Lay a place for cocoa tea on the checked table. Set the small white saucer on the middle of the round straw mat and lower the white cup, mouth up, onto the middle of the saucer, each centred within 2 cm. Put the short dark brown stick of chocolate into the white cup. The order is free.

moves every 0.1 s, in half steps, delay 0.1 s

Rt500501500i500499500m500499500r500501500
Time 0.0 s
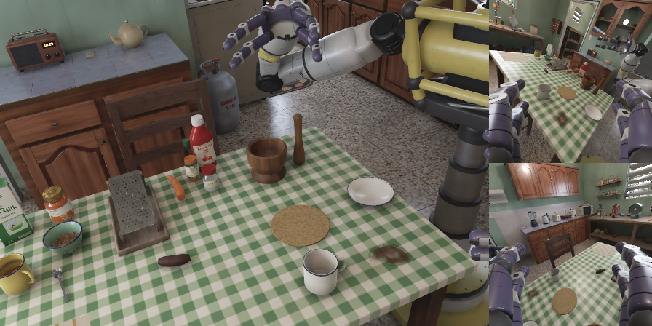C535 R511595510472517405405511530201t529383735i529616735m471616735r471384735e512675658 L606636398416520551543467584202t529617735i529383734m471383734r471617734e745712380

R504500500503496502500t500512500i500488500m500488500r500512500
R512498500509492508500
R520498498515486513500t500510499i500489499m500489499r500510499
R527498497519482515500t500506499i500490499m500490499r500510499
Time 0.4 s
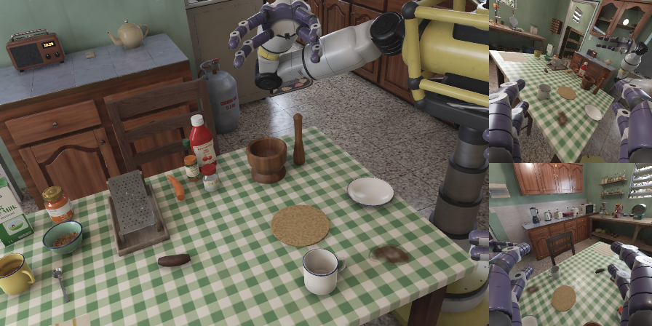C535 R514596510477521405403503525182t529396735i529603735m471603735r471396735e510670659 L606636398416520551543467584202t529617735i529383734m471383734r471617734e745712380

R529496498522480517500t500505500i500489500m500489500r500511500
R529496498522478517500t500506500i500488500m500488500r500512500
R532496497523478516500t500508500i500488500m500488500r500512500
R529498498523480516500t500508500i500495500m500495500r500505500
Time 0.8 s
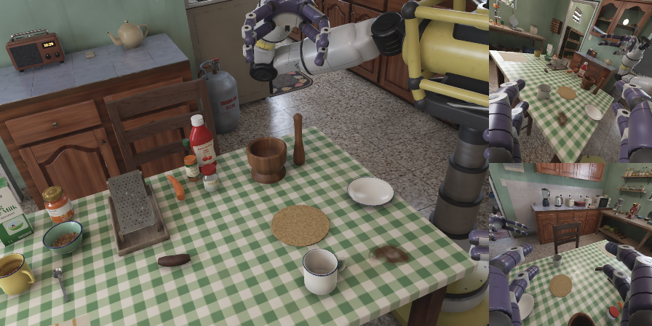C535 R521596509487535407401487509158t529405734i529588734m471588734r471411734e506659656 L605636398416520551543467584202t529617735i529383734m471383734r471617734e745712380

R529496498522478517500t500508500i500496500m500496500r500504500
R530498496522478517500i500499500m500499500r500501500
R531500495523480516500t500504501i500486501m500486501r500514501
R531498495523480516500t500503500i500499500m500499500r500502500
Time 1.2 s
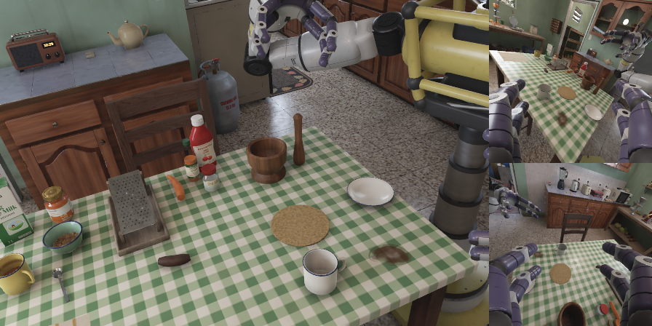C535 R528596509496549413404473489144t529413735i529583735m471583735r471417735e500648647 L605636398416520551543467584202t529617735i529383734m471383734r471617734e745712380

R531498495524480518500t500507500i500491500m500491500r500509500
R531500495524480518500t500502500i500506500m500506500r500494500
R532500493523480516500r500495500
R531500495522480517500t500498500i500506500m500506500
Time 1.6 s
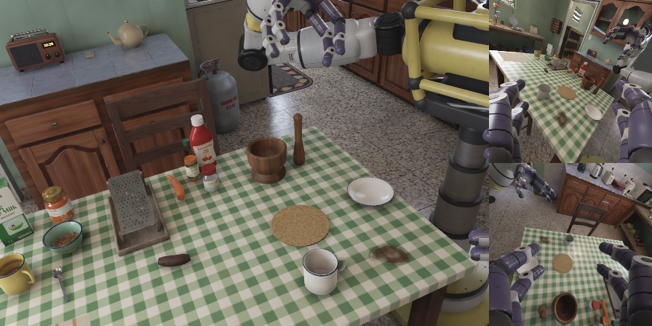C535 R535596508501563422412464469140t529416735i529582735m471582735r471418735e496637634 L606636398416520551543467584202t529617735i529383734m471383734r471617734e745712380

R532502493524480518500e489440443
R532502493524480518500e493430459
R532502493522480517500e498424471 Le501502503
R531502495522480517500e501424478
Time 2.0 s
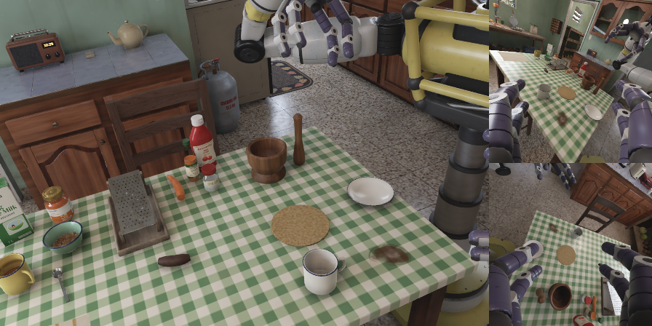C535 R542598507503576435424459449143t529416735i529584735m471584735r471416735e495623625 L606636398416520551543467584202t529617735i529383734m471383734r471617734e745712380

R532504493522480517500e504424472
R532504493522480517500e507424472
R532506493521480516500e510426474
R532506493520482518500e511430472
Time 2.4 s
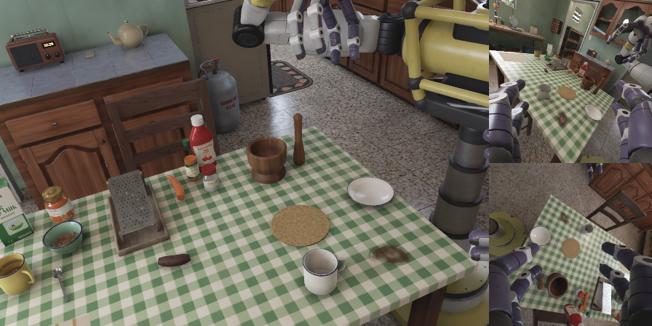C535 R549599506501587450440460431143t529416735i529584735m471584735r471416735e496606618 L606636398416520551543467584202t529617735i529383734m471383734r471617734e745713380

R531508490520480518500e515428469
R533508491522480517500e517428470
R530510492522480517500e521428468
R531512490520480518500e523430467
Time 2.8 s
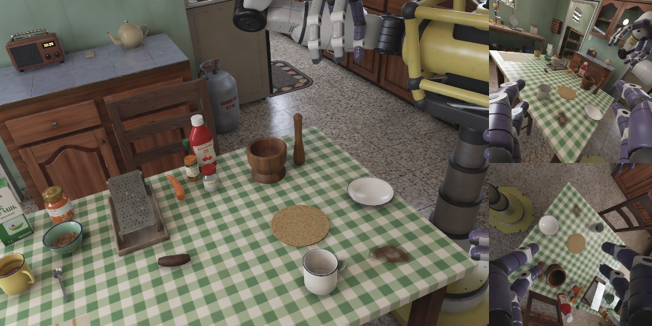C535 R556602505495594465458467416143t529416735i529584735m471584735r471416735e500590611 L605636398416520551543467584202t529617735i529383734m471383734r471617734e745713380

R540524486514486515500e524432482
R558540483509492508500e528426504
R560560479e520450505
R554576473e505490487
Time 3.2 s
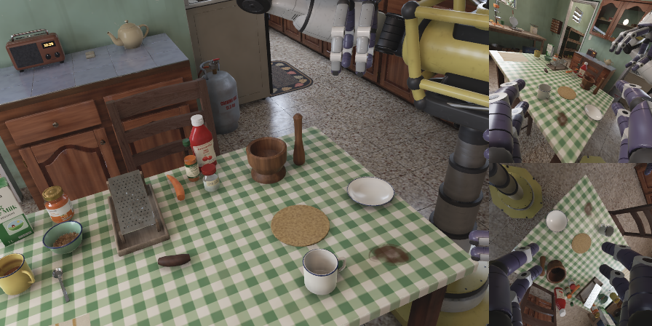C535 R567611502489596474466472410143t529416735i529584735m471584735r471416735e506575607 L606636398416519551543467584202t529617735i529383734m471383734r471617734e745712380

R544588472e492522477
R536592472e487536474
R531594478e484542475
R524598479e482546478
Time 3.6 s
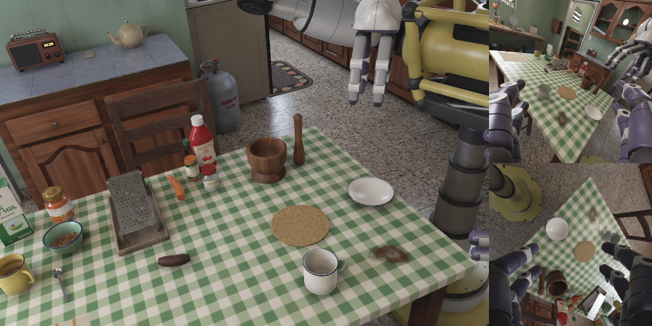C535 R575631496489596474466472410143t529416735i529584735m471584735r471416735e504580600 L606636398416520551543467584202t529617735i529383734m471383734r471617734e745712380

R519600483e483550481
R517602487497498498500e484552484
R512602491e484554488
R509602496e482560492
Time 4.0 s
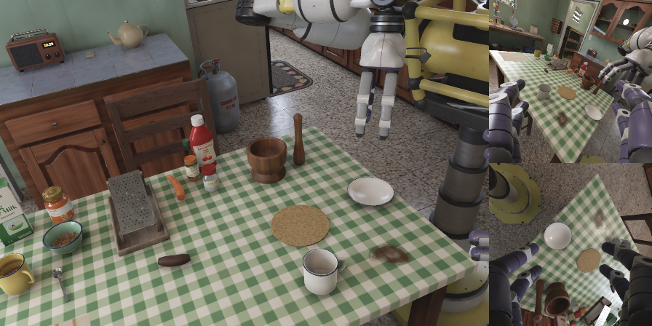C535 R578651493489596473466471410143t529416735i529584735m471584735r471416735e502587595 L606636398416520551543467584202t529617735i529383734m471383734r471617734e745712380

R504602498e481564496
R503606499e483564497
R502600501e485574494
R501588503e487576495
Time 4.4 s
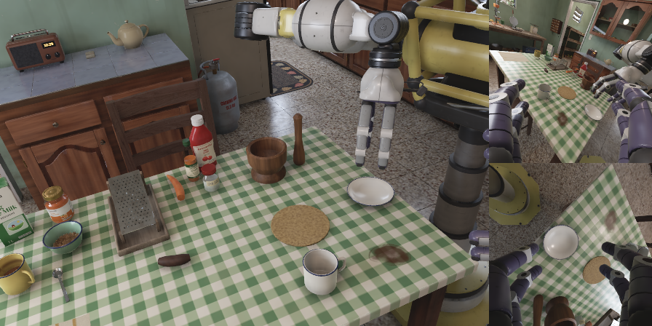C535 R579676492489596473467471410143t529416735i529584735m471584735r471416735e498603591 L606636398416520551543467584202t529617735i529383734m471383734r471617734e745712380

R499570502
R500552500
R503530499
R502512501
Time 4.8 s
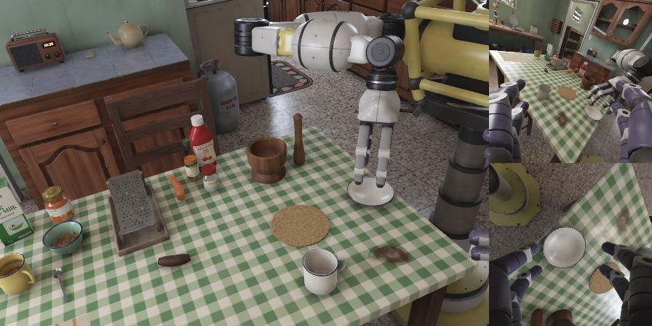C535 R579688492490596472466470411143t529416735i529584735m471584735r471416735e497612591 L606636398416520551543467584202t529617735i529383734m471383734r471617734e745712380

R500502500
hold
hold
R498506499505500499500
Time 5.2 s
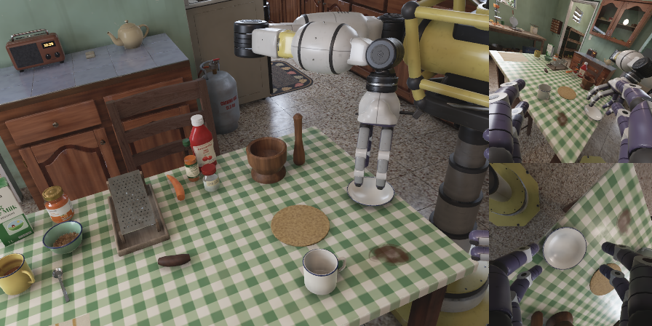C535 R579689492490596472466470411143t529416735i529584735m471584735r471416735e497612591 L606636398416520550543467584202t529617735i529383734m471383734r471617734e745712380

R496514495512500495500
R494522490518500492500
R494528487521500491500
R495532488523500492500
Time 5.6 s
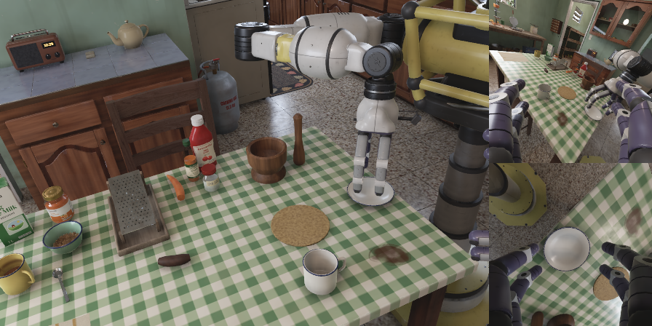C535 R578693491495599484466484408143t529416735i529584735m471584735r471416735e497615586 L606636398416520551543467584202t529617735i529383734m471383734r471617734e745712380

R496534491525500493500
R497534494519500495500
R498536496511500497500
R498536499
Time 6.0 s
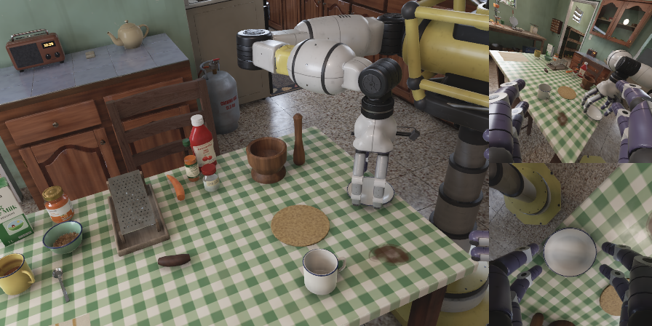C535 R578701490500600500466500406143t529416735i529584735m471584735r471416735e499619578 L606636398416520551543467584202t529617735i529383734m471383734r471617734e745712380

R500532500500502500500
R500518500
hold
R500510500
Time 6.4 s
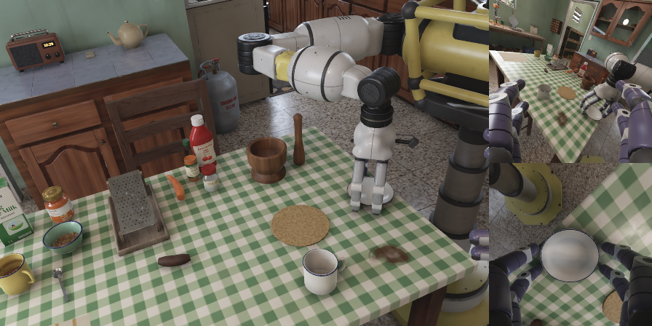C535 R577704490500600500465500406142t529416735i529584735m471584735r471416734e499621578 L606636398416520550543467584202t529617735i529383734m471383734r471617734e745712380

Ri500501500
hold
R499506502
R499500502t500502500i500499500m500499500r500502500
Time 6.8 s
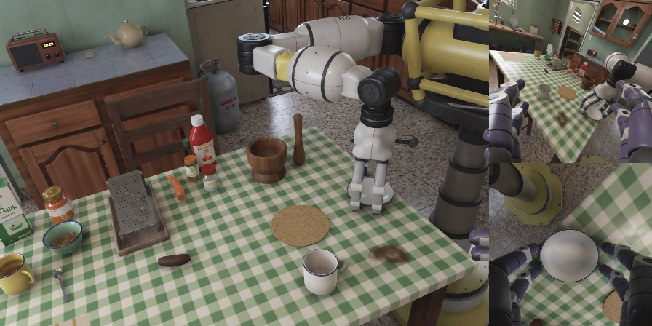C535 R577704490500600500465500406142t529416735i529584735m471584735r471415734e499621578 L606636398416520550543467584202t529617735i529383734m471383734r471617734e745713380

R500498500t500512500i500488500m500489500r500512500
R500498500r500512500
Rt500509500i500488500m500488500r500512500
Rt500494500i500499500m500499500r500501500
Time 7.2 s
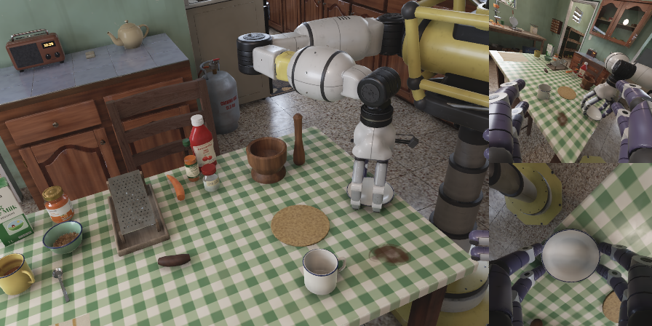C535 R577704490500600500465500406123t529425735i529574735m471574735r471427734e499621578 L606636398416520551543467584202t529617735i529383734m471383734r471617734e745712380

Rt500497500i500496500m500497500r500503500
Rt500502500i500492500m500493500r500506500
Ri500491500m500492500r500508500
Rt500508500i500488500m500488500r500513500
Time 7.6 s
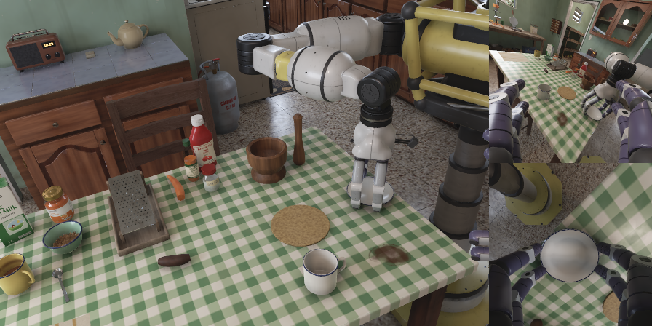C535 R577704490500600500465500406123t529423735i529572735m471572735r471427734e499621578 L606636398416520551543467584202t529617735i529383734m471383734r471617734e745712380

hold
hold
R500498500
R500484500e503480499
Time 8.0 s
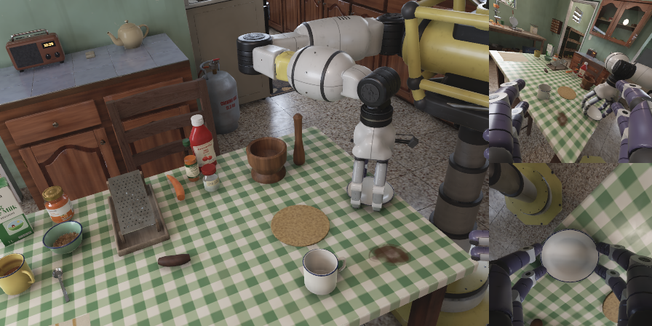C535 R577704490500600500465500406121t530424735i529571735m471571735r471428735e499621578 L606636398416520551543467584202t529617735i529383734m471383734r471617734e745712380

R498466499e502472501 Le502500501
R490450494500508500500
R475446488500518500500
R451466477500526500500
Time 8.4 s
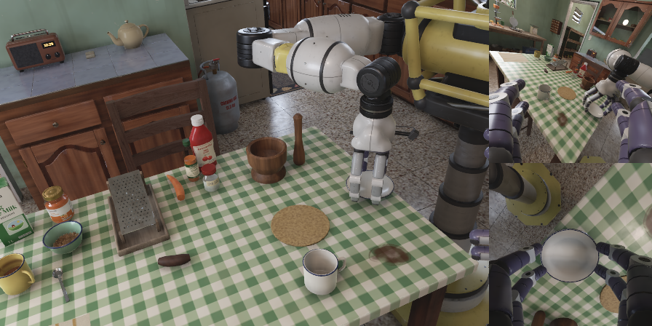C535 R576696489500600500461500408121t530424735i529571735m471571735r471428735e499616579 L606636398416519551543467584202t529617735i529383734m471383734r471617734e745712380

R429486464500532500500
R419498461500534500500
R418500458500534500500e499500506
R418500458499534502500e500494504
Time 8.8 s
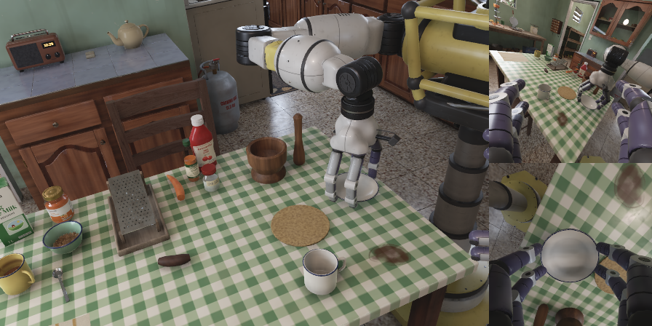C535 R559693481501600501437501422121t530424735i529571735m471571735r471428735e498615582 L606636398416520550543467584202t529617735i529383734m471383734r471617734e745712380

R419500461498534503500e500494504
R421500462498532503500e501498498
R420500459498532503500e501496498
R420502459497534505500
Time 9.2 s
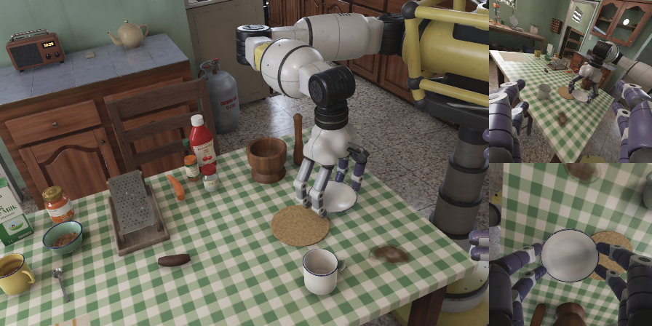C535 R543693473502600501422503438121t530424735i529571735m471571735r471428735e498615582 L605636398416520550543467584202t529617735i529383734m471383734r471617734e745712380

R421504462497532505500
R429504464497528505500
R439508470497526505500
R456514477497520505500
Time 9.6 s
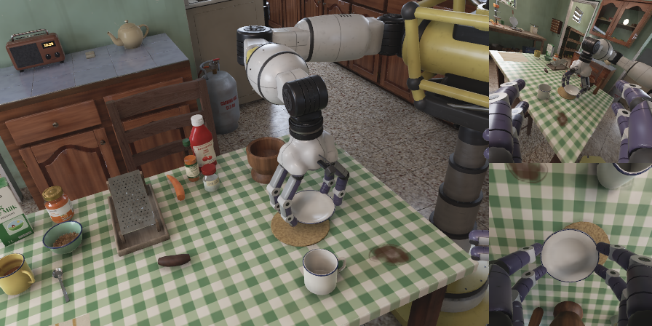C535 R525694464502600501408502460121t530424735i529571735m471571735r471428735e499616578 L606636398416520550543467584202t529617735i529383734m471383734r471617734e745712379

R469514485497514505500
R486508492
hold
R500500500
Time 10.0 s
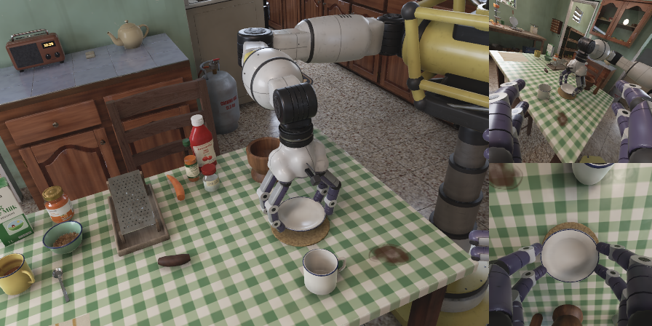C535 R521696462500600501406501466121t530424735i529571735m471571735r471428735e499616577 L606636398416520551543467584202t529617735i529383734m471383734r471617734e745713379

hold
R500504500
R498516503
R493530508
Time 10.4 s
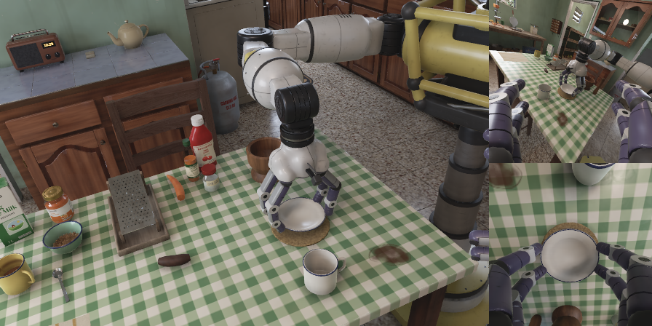C535 R521696462500600500406500466121t530424735i529571735m471571735r471428735e499616578 L606636398416520551543467584202t529617735i529383734m471383734r471617734e745713380

R494532506
R498526503
R502512501
hold
